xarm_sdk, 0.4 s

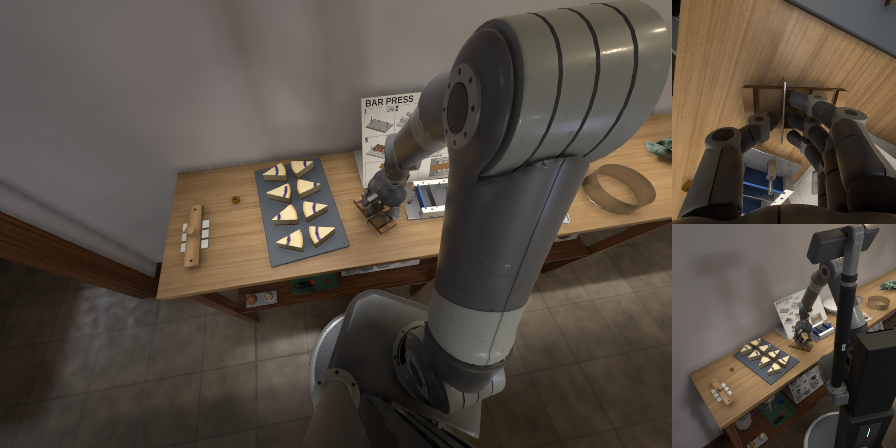R 456 186 54, 4 5 -100, 60 80 6, 11, tips 0 -18 176, 30 16 178, 0 16 178, -30 16 178. Base. Camera 1 179 755, 44 16 -88, 34 -94 0
arm.set_servo_cartesian([456.1, 185.6, 53.6, 176.5, 0.1, 143.4])
arm.set_gripper_position(60)
arm.move_thumb(0.0, -18.2, 176.1)
arm.move_index(30.3, 15.7, 178.2)
arm.move_middle(0.0, 15.9, 178.3)
arm.move_ring(-30.3, 15.8, 178.2)
base.move(0.0, 0.0, 0.0)

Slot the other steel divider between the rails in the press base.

arm.set_servo_cartesian([456.1, 185.6, 43.4, 176.4, 0.1, 143.4])
arm.set_gripper_position(57)
arm.move_thumb(0.0, -17.7, 176.2)
arm.move_index(30.3, 14.9, 178.2)
arm.move_middle(0.0, 15.1, 178.3)
arm.move_ring(-30.3, 15.3, 178.2)
